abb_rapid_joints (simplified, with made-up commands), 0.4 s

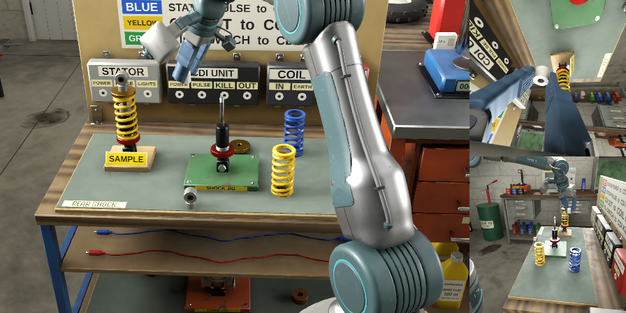R joints -10 29 75 17 56 -43, 699 185 239, 29 30 -91, -72 69 0, 24. Torso joints 56. Base. Camera -538 370 777, 83 -21 -52, -24 -97 0
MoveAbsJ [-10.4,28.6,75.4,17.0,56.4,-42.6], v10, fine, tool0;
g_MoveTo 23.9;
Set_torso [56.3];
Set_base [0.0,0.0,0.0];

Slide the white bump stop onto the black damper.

MoveAbsJ [-10.1,13.7,93.9,8.7,49.0,-20.2], v300, fine, tool0;
g_MoveTo 0.3;
Set_base [0.1,0.1,0.0];
